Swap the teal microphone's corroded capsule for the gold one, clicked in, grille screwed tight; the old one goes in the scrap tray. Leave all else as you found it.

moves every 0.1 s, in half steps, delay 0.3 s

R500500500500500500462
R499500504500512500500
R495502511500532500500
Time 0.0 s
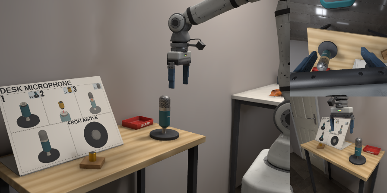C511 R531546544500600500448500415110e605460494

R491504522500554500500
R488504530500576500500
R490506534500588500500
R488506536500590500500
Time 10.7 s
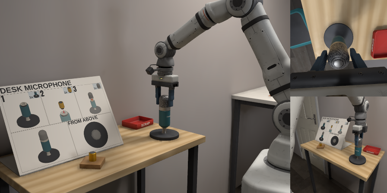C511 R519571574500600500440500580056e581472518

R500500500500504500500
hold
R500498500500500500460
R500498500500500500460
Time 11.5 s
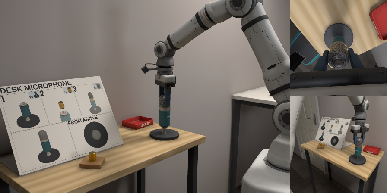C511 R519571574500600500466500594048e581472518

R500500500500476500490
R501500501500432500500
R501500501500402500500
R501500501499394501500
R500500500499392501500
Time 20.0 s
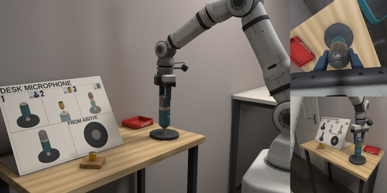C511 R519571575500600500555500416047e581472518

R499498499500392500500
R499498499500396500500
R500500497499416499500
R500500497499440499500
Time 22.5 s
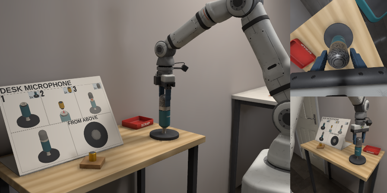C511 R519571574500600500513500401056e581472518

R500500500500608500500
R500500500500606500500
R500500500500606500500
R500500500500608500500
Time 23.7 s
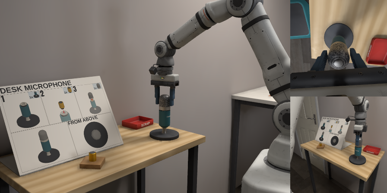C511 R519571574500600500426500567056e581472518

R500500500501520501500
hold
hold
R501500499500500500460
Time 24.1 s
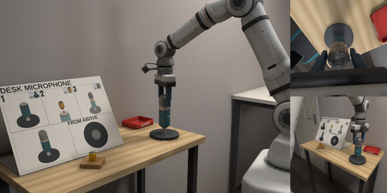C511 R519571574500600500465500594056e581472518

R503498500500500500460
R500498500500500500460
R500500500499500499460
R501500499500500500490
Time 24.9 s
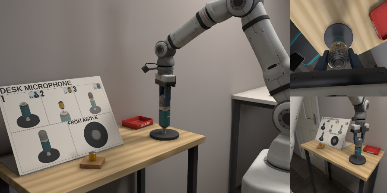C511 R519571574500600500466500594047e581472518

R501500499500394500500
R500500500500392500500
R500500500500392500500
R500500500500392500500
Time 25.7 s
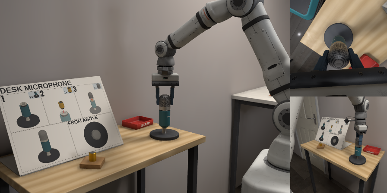C511 R519571574500600500401500488047e581472518

R500500500500392500500
R500500500500392500500
R499500499500392500500
R499500499500392500500
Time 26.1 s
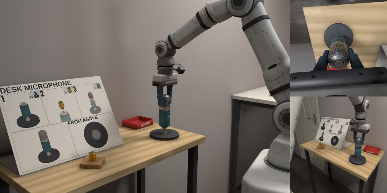C511 R519571574500600500449500414047e581472518

R499500499500392500500
R499500499500394500500
R499500499500394500500
R499500499500392500500
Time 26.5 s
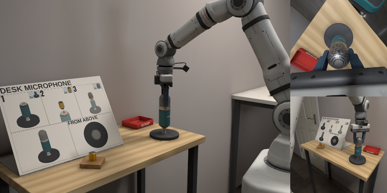C511 R519571574500600500527500404047e581472518

R499500499500392500500
R500500497500392500500
R500500497500392500500
R500500497500404500500
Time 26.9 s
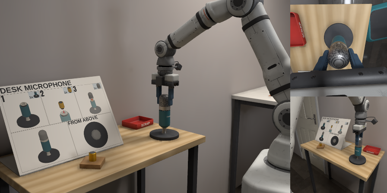C511 R519571575500600500583500445047e581472518

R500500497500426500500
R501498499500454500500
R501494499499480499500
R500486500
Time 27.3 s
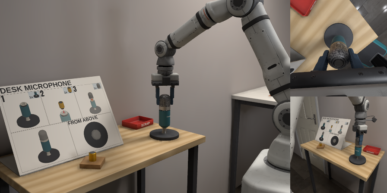C511 R519571574500600500598500521047e581472518

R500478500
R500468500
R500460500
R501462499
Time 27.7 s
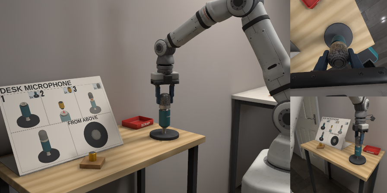C511 R519568574501600500595499530047e582471518

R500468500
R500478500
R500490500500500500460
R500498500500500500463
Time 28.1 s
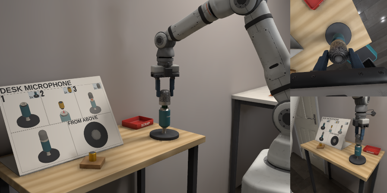C511 R519560574500600500595500530046e584470516

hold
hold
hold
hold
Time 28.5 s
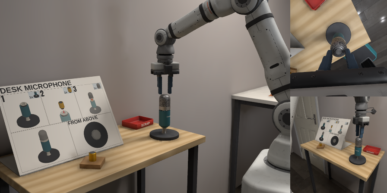C511 R519559574500600500595500530027e584470515

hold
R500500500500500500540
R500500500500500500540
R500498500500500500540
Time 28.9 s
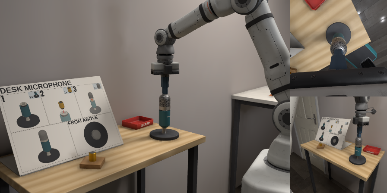C511 R519559574501600500595500530000e584470516

R500498500500500500540
R500500500500500500540
R500500500500500500539
hold
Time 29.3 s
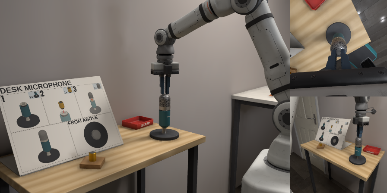C511 R519559574501600500595500530019e584470516

hold
hold
hold
R500502500
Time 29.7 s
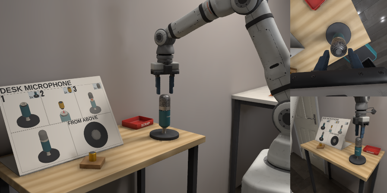C511 R519559574501600500595499530055e584470516

R501512499
R501526499
R500538500
R500544500
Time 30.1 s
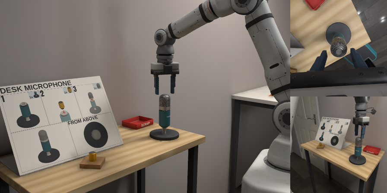C511 R519560574501600500595500530058e584470516

R500538500
R501530499
R501518499
hold
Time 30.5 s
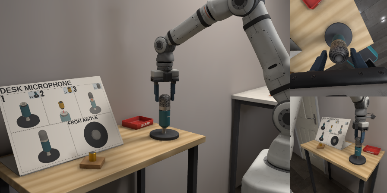C511 R519568574501600500595499530058e582471517

hold
R500498500500500500460
R500498500500500500460
R500500500500500500460
R500500500500500500460
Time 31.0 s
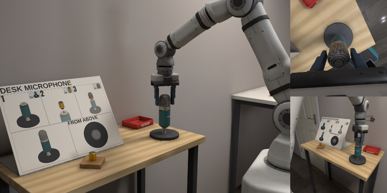C511 R519571574501600500595499530058e581472518

R500500500500500500490
R500496500500500500490
R499492501500500500490
R499486501
R499480501
R500474500
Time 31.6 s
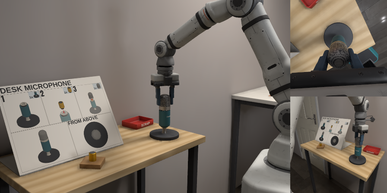C511 R519571574501600500595499530046e581472518

R501480499
R500496500
hold
hold
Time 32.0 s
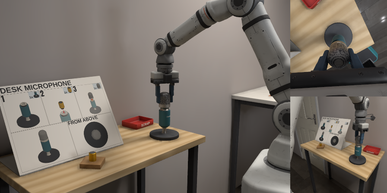C511 R519567574500600500595500530046e582471517

hold
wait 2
R501502499
hold
hold
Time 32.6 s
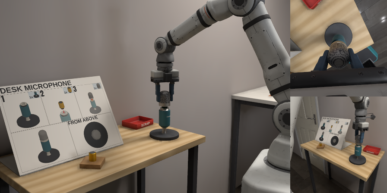C511 R519567574501600500595499530046e582471517

hold
R500490500
R500480500
R500472500
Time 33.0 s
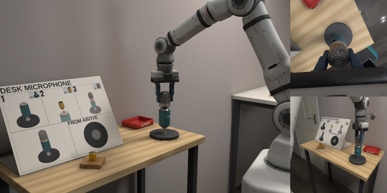C511 R519567574501600500595499530046e582471517

R500470500
R500474500
R501480501
R501488501
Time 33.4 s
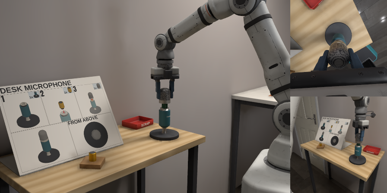C511 R519563574501600500595499530046e583470517

hold
hold
hold
R492494482
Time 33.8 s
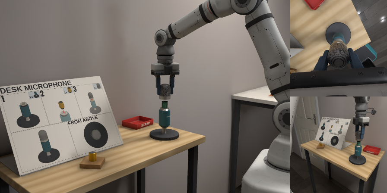C511 R519559574501600500595499530046e584470516

R485490464
R477502446
R473524436
R473556439
R476582450500500503500
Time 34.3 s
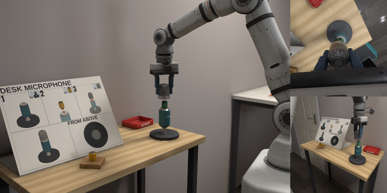C511 R518559571501600500595499530046e584469514

R477596457
R480598460
R482598461500500500500
R486596468
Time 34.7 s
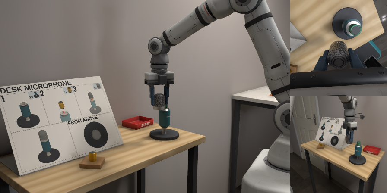C511 R511572557500600500595500530046e578471511

R491582480
R496562493
R500540500
R500522500
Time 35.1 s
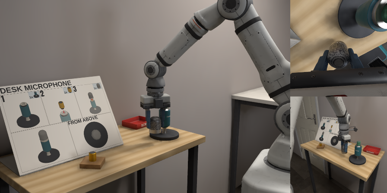C511 R508594549500600500595500530046e569476514

R501510499
hold
hold
R500504500500500500518
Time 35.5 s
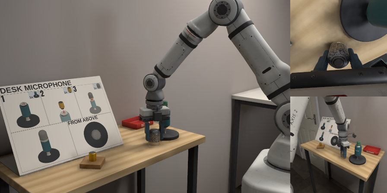C511 R508602549500600500596500530046e566478515

hold
hold
hold
hold
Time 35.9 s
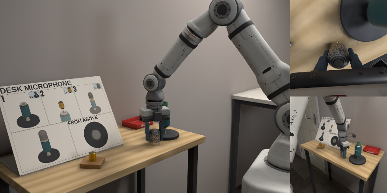C511 R508602549500600500595500530048e566479515

hold
R500486500
R500464500
R500440500
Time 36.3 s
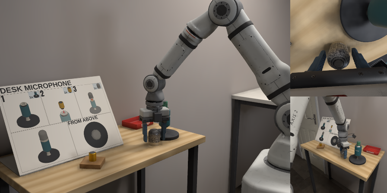C511 R508602549500600500595500530064e565479516

R500426500
R509422511500500500478
R524424530500502500500
R537426548500504500500
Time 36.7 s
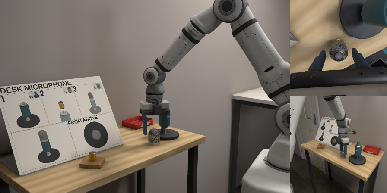C511 R507591549500600500595500530064e571474512

R543430560499504499500
R540436565
R533442573500500500500
R522454567500498500500
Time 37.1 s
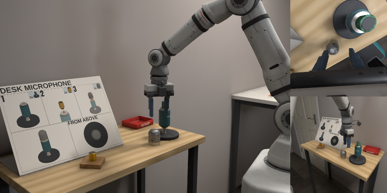C511 R515574558500600500596500528043e581470512

R509466555500496500500
R501480537
hold
hold
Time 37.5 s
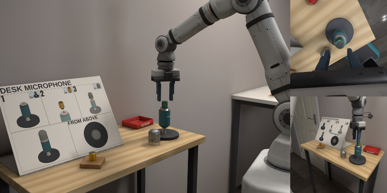C511 R519564572499600500596501529042e584470515

hold
R500500500
R500510500
R500530500
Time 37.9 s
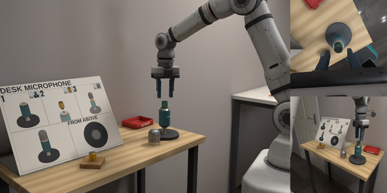C511 R519563574500600500596500529042e584470516

R500542500
R500540500
R500526500
R500512500
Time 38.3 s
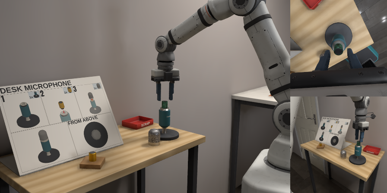C511 R519567574500600500596500529042e583471517

hold
hold
R500498500500500500460
R500500500500500500460
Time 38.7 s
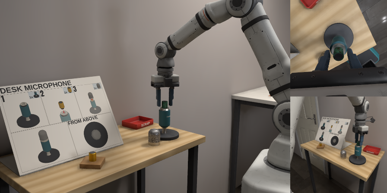C511 R519572574500600500596500529042e581472519

R500500500500500500460
R501500499500500500460
hold
hold
hold
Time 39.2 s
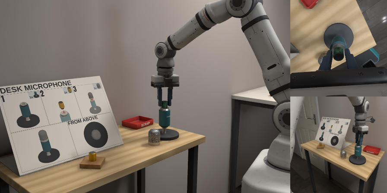C511 R519572574500600500596500529025e581472519

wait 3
R500490500
R500480500
R500474500
R500468500
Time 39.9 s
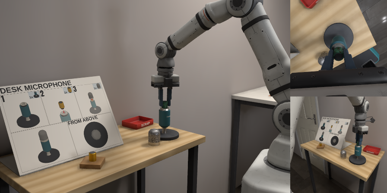C511 R519571574500600500596500529024e581472518

R500464500
R500464500
R500474500
R500482500
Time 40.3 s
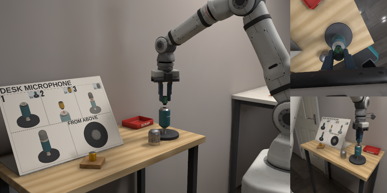C511 R519565574500600500596500529024e583470517

hold
hold
hold
R489510517500502500500
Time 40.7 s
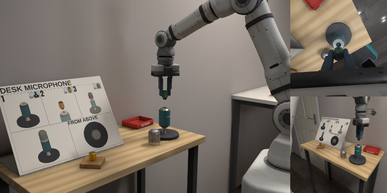C511 R519560574500600500596500529024e584470516

R474520536500504500500
R461534556501508499500
R451544569501512499500
R447550577500512500500
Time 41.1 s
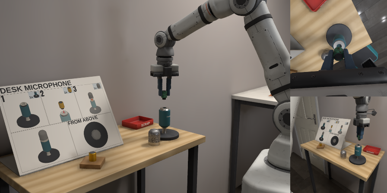C511 R518562577500600500596500528024e583470517

R447552579501512501500
R449550578501514501500
R449550575501514501500
R447552577501510501500
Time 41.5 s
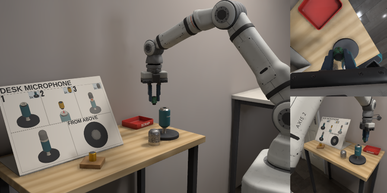C511 R506573594501600500598499519024e569485533

R450548571501506501500
R461540554
R476530535
R489514517
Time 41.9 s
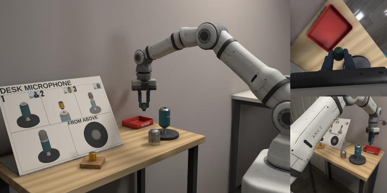C511 R496583608501600500599499512024e560499543

R497504506
hold
hold
R496504502500506500500
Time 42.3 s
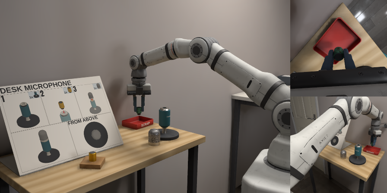C511 R491588615500600500599500512024e555512549

R493512504500512500500
R493526504500514500500
R493538504500512500500
R496546502
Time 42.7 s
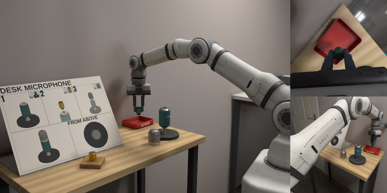C511 R490589615500600500600500509024e555513549

R499546501500502500500
R501534501
R501518499
R500510500
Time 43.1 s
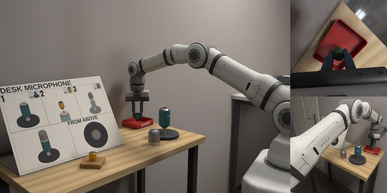C511 R489599616500600501600500501024e553518551

hold
hold
R501502499500500500514
hold
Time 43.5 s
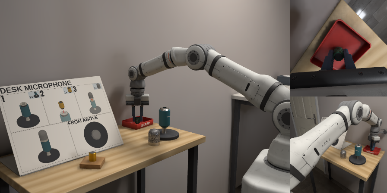C511 R489601616500600500600500502024e553519551

hold
hold
hold
hold
R500488500
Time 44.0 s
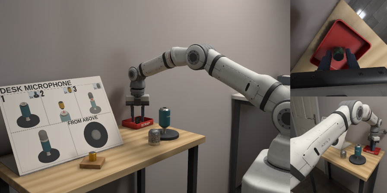C511 R489601616500600501600500501038e553519551

R500466500
R500450497
R501450487
R502458463500504500505
R504470432499506499500
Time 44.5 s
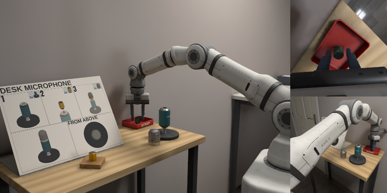C511 R489597616500600501600500501038e553516551

R503476407499506499500
R500480392500504500500
R498484388
R494484390
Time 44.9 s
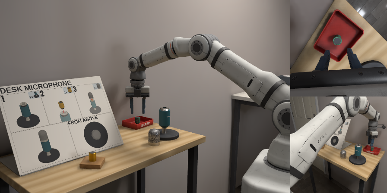C511 R490589605500600500600500499043e556503542

R488486390
R484488392499498499500
R481490392499496499500
R476494392
